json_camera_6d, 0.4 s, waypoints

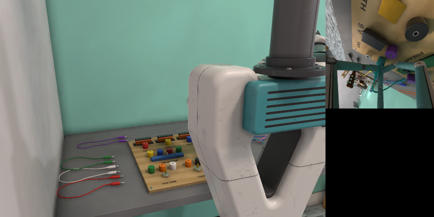R 308 175 1026, 62 66 42, -30 -29 91, 5, tips 0 -10 164, 2 7 165, -7 6 166. Base. Camera 516, -1 -95 -31
{"arm": {"position": [0.308, 0.175, 1.026], "rotation": [-0.725, 0.688, -0.020, -0.301, -0.291, 0.908], "gripper": 0.005, "thumb": [0.000, -0.010, 0.164], "index": [0.002, 0.007, 0.165], "middle": [-0.007, 0.006, 0.166]}, "base": [0.000, 0.000, 0.000]}

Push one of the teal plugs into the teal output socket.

{"arm": {"position": [0.309, 0.176, 1.026], "rotation": [-0.738, 0.674, -0.024, -0.301, -0.297, 0.906], "gripper": 0.000, "thumb": [0.000, 0.003, 0.158], "index": [-0.007, -0.003, 0.157], "middle": [0.006, -0.004, 0.157]}, "base": [0.000, 0.000, 0.000]}
